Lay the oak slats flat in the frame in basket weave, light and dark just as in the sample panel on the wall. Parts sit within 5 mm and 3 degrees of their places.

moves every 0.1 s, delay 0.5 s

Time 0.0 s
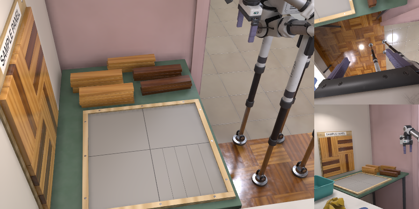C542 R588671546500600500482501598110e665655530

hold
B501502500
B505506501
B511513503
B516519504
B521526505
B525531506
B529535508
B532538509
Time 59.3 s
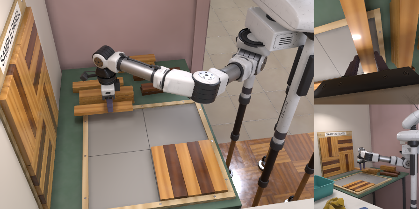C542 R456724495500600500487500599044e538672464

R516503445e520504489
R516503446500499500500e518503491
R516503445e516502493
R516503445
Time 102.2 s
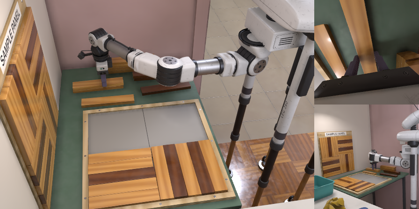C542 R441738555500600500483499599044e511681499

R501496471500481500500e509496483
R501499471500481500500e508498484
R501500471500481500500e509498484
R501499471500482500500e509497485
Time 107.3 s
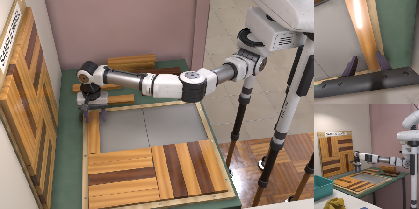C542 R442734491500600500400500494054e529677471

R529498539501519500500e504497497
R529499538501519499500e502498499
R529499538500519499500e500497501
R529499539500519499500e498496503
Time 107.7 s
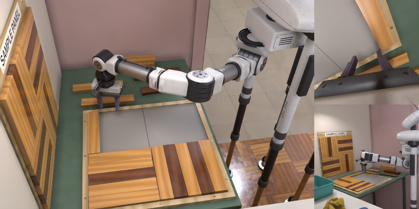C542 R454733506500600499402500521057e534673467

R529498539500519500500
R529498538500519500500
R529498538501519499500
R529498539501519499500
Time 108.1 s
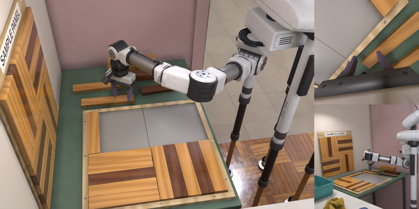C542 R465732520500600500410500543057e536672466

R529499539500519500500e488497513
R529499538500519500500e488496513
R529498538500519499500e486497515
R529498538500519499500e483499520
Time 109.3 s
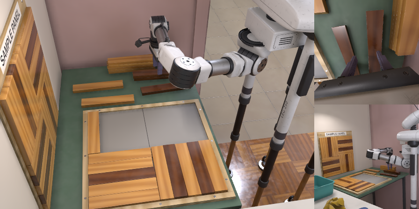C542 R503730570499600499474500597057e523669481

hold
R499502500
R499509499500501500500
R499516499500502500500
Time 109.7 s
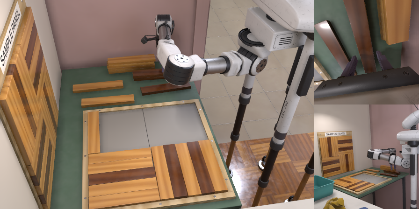C542 R508732576500600500485500599057e518670487

R499515499
R499510499
hold
R500501500
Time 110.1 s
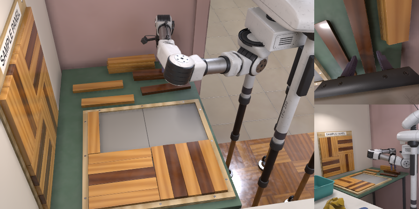C542 R508733576500600500485500599057e519670487

hold
R500500500500500500478
hold
hold
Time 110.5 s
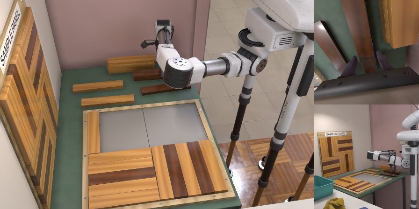C542 R507738575500600500487500599057e518674487

hold
hold
hold
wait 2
R499492498500499500500
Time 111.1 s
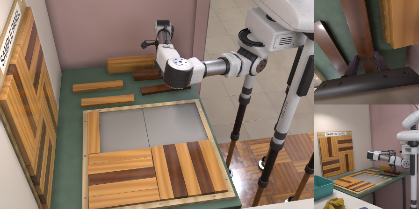C542 R507738575500600500487500599045e518674487

R496484493500497500500
R489483482500491500500
R483487471500485501500e518490478
R479492465500482502500e521491475
R478496463500481502500e521496475
R478499463500481502500e520499477
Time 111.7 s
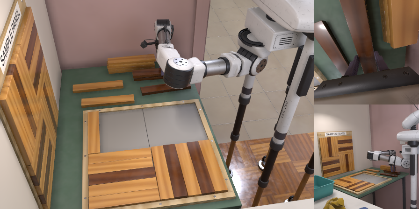C542 R507738575500600500486500599044e518673486

R478499463500481502500e520498479
R478499463500481502500
R478499463500481502500
R478499463500481502500
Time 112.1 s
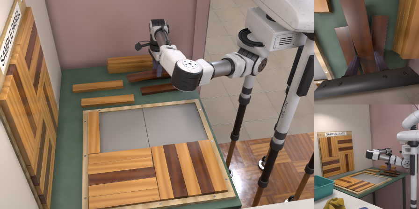C542 R500732563498600500465499594044e525670478

R478498463500481502500
R478498463501481502500e516498488
R478499463501481502500e515498489
R478499462501481502500e513499491
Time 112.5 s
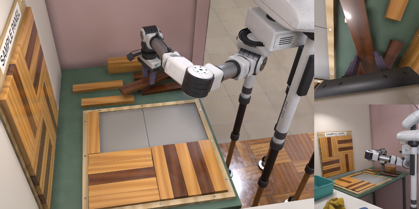C542 R490732548496600500441498580044e533670469

R478499463500481502500
R478499463501481503500
R478498463501481503500
R478498463501481502500
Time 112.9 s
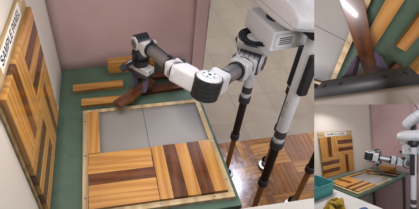C542 R481731532494600499421495561044e540670463

R478499463501481502500e505500497
R478499463502481502500e503500498
R478499463502481503500e503501498
R479500465501482503500
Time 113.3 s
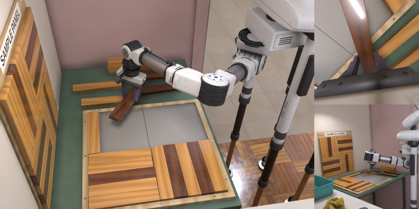C542 R472731517491600499407492537044e544670459

R481501467501483502500
R485504475501487502500
R490508483501491501500
R495507492
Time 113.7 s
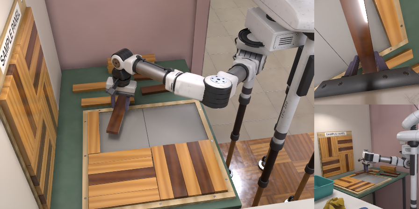C542 R462730501489599499401489510044e547671458

hold
hold
hold
R493509499499499501500
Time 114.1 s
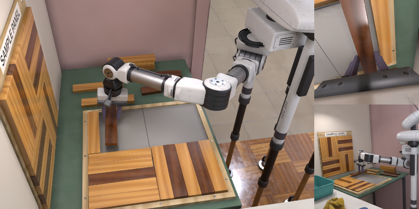C542 R455732489486599498402486488044e546673457

R487518498
R488518498e492507504
R494510499
hold
hold
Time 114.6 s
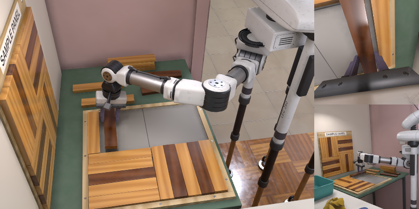C542 R454733488487599498402486486044e546675457

R500500500
hold
R500500500500500500510
hold
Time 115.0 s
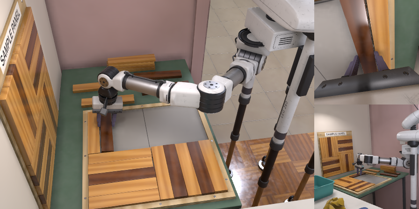C542 R450739487486599497402486485044e543677459

hold
hold
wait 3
R497500500
R494500499
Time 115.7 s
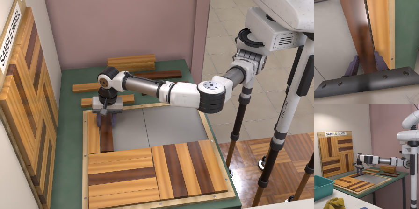C542 R450740487486599497402485485044e543678459

R494500499
R496499499
R500492503500501500500
R504485508500503500500
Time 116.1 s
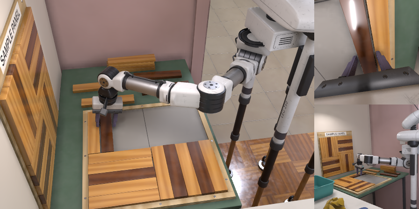C542 R450739487486599497402485485054e543678459

R508482521499509499500
R510484533498514499503e497487505
R511488542498517498500e493488508
R511492544498518498500e491491509
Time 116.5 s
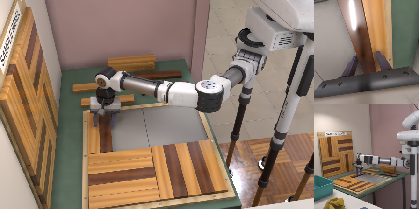C542 R448739487486599497402486485054e541678460

R512495544498519497500
R512496544498519497500
R511496544499519498500
R511495545499519498500e485497514
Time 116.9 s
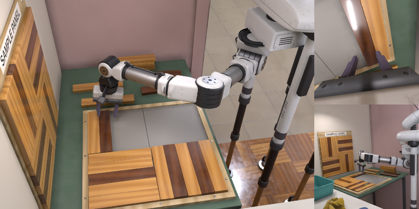C542 R451732497486599497401486500054e541674461

R511495544499519498500e485493516
R511495544499519498500
R512496544499519498500
R511495544499519498500
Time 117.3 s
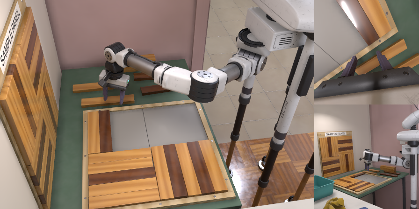C542 R457730516489599498404491527057e537672465

R511495545499519498500
R511495544499518497500e482496524
R511495544499518497500e483495525
R511495544500519498500e483497526
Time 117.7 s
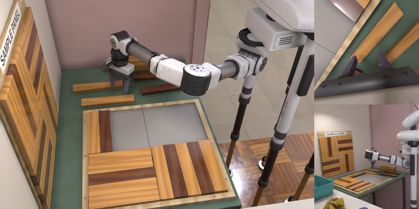C542 R461728534492600499415494552057e531670471

R512495545500519498500
R512495544500519498500
R511495544500519498500
R511496544500519498500e485500531
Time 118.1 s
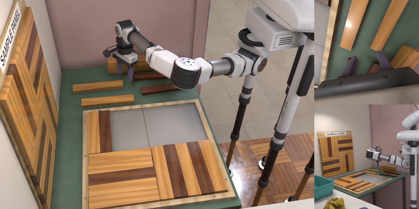C542 R466726552495600499432498573057e524669480

R511497543500518499500e487499531
R510498540500517499500e489500529
R508503530500513499500
R505507519500508499500
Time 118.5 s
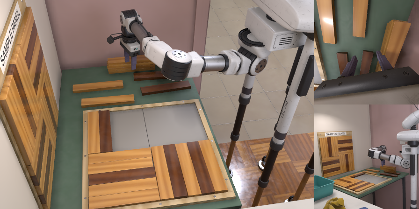C542 R471724571497600499455499589057e517669491

R502506509
R500502503501501500500
R500500500
hold
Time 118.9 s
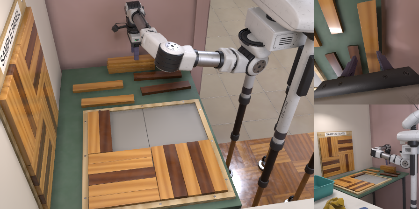C542 R475723588499600499479500598057e511669504

hold
hold
R501509500
R502517500
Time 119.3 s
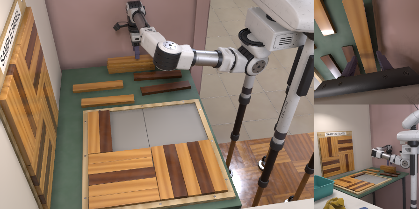C542 R476725591500600500484500599057e509671508

R502516499
R501509500
R500504500500499500500
hold
hold
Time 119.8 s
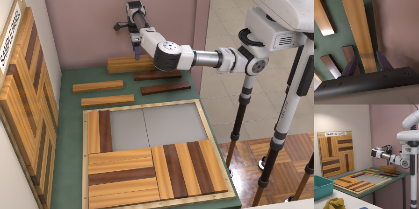C542 R476725591500600500484500599057e509671508

R500499500500500500478
hold
R500500500
hold
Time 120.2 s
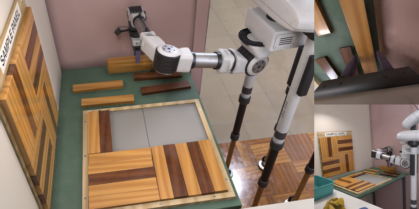C542 R477730591500600500483500599057e509674508

hold
hold
hold
hold
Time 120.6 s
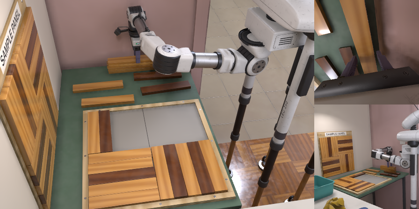C542 R477730591500600500483500598057e509674508

hold
hold
R500501500
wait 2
R500493497500499500500
R499486491500497500500e504489494
R498485479500491501500
R497489467499486501500
R495495460500482502500
R495499457500481502500e516496467
R496502457500481502500e518495467
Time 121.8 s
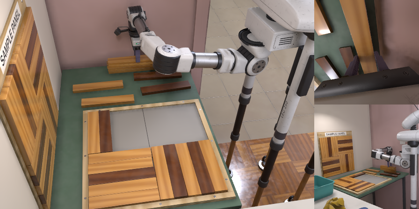C542 R477730591500600500482500598044e509674507

R496502457500482501500e519495469
R495502457500482502500
R495502457500481502500
R495502457500481502500
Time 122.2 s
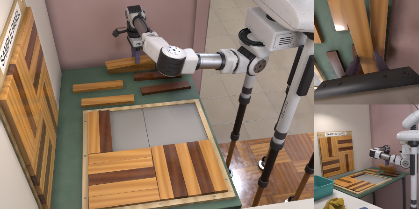C542 R475725579498600500465500594044e513670498

R496502457501482502500e522498474
R496502457501482502500
R495502457501481502500
R495503457501481502500
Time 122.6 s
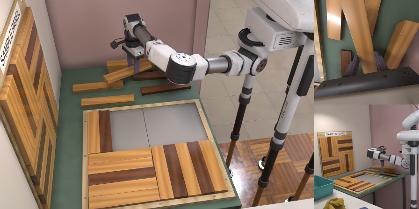C542 R474726561496600499441498581044e521669484

R495502457501482502500e522498481
R496502457501482502500
R496502457501481502500
R496502457501481502500
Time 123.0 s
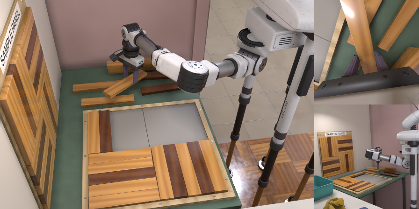C542 R472727543493600499422495562044e530668472

R495502457501482502500e520501486
R495502458501482502500e520500487
R496502458502481502500e518501489
R496503458502482502500e518504489
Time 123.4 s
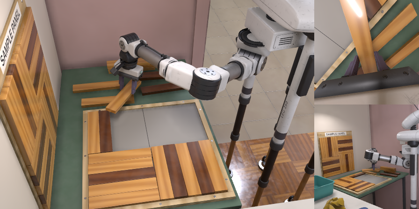C542 R470728525491600499408492539044e539669464

R496505461502483502500e515504491
R497508471501488502500
R498509481500492501500
R499506491
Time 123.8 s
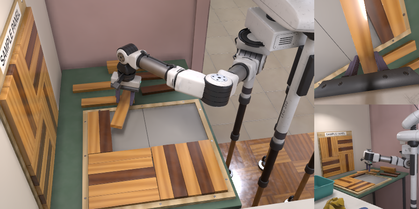C542 R468729507489599498401489513044e548670457

hold
R500500500500500500500
hold
R499500500
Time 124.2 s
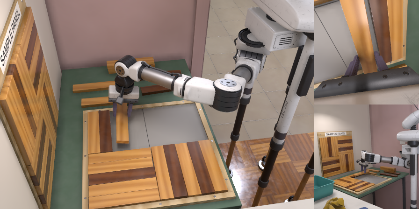C542 R466731492486599498402486489044e554672453

R494503500
R489507500501499499500
R489511499
R493512499
R497510499
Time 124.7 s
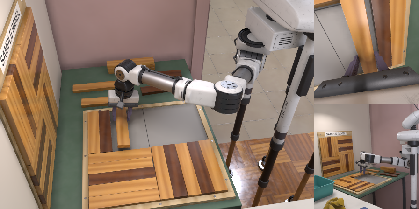C542 R466733490486599498402486486044e555673453

R498507500
R499504500
hold
R500500500
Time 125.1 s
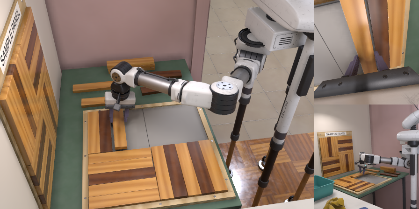C542 R462736490488599499402487485044e551675454

hold
R500500500500500500510
hold
hold
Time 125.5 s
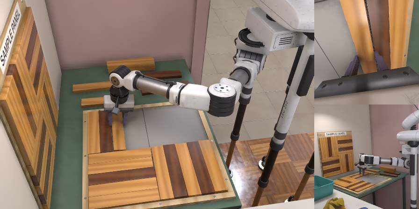C542 R461739489487599498402487485044e551677454

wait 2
R497500500
R495500500
R495500500
R498499500
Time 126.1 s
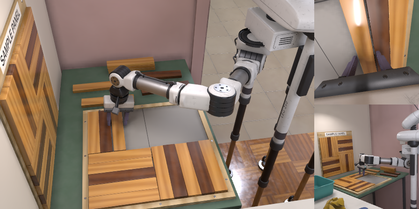C542 R461739489487599498402487485054e551677454

R501493502500501500500e501492501
R506486507499504500500
R512484518499509499500
R517488528498515499503
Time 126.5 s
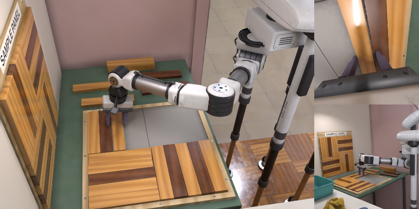C542 R460739489487599498402487485054e550677455

R519494535498518498500
R520498536498519498500
R519500537499519498500e495496504
R519500537499519498500e493496505
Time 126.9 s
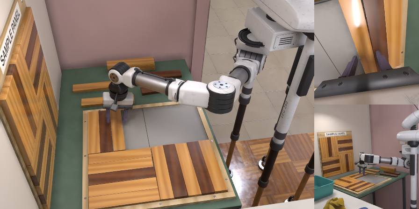C542 R461736491487599498401487489054e550675455

R519500537498519498500e491496506
R519500537498519498500e489499507
R519501536499519498500e489498508
R520501536499519498500
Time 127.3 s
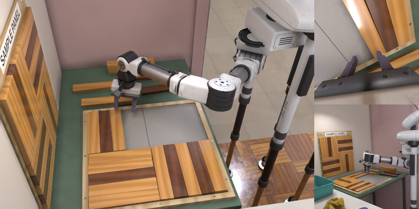C542 R469733505489599498402489514057e550673456

R520500537499520498500
R520500537499520498500
R519500537499519498500
R519500537500519498500e482499515
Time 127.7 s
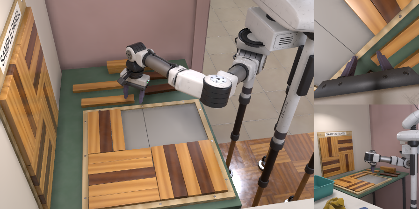C542 R477733521491600498409493541057e546671458

R519501537500519497500e482498515
R519501536500519498500
R520501536499519498500
R520500536499519498500
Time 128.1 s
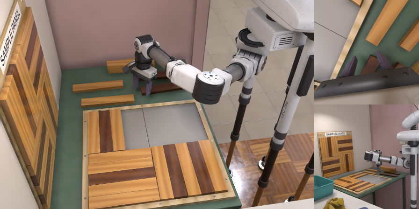C542 R486733536493600499424496565057e541671462

R519500537500519498500
R519500537500519498500
R519501536500519498500e480500525
R518503533500518499500e482500525
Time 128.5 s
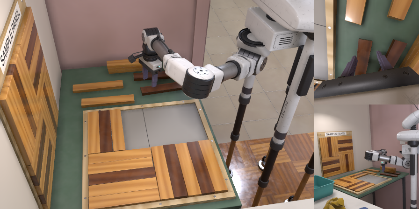C542 R494734551496600499445498583057e533670468

R513507525501513499500e487503518
R509509516501508499500
R504507508500504499500
hold
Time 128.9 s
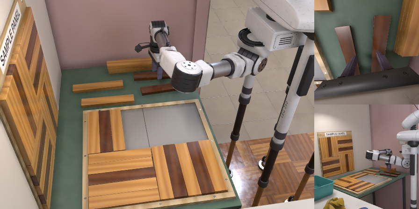C542 R502734566499600499470500595057e524671478

hold
hold
hold
R502508499501501501500
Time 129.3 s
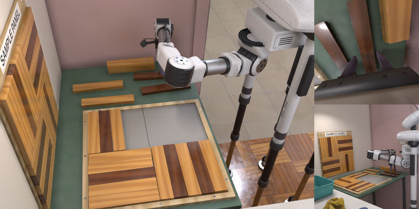C542 R507736575500600500487500599057e519672486

R504515498
R504514499500501500500
R501509500
R500504500
hold
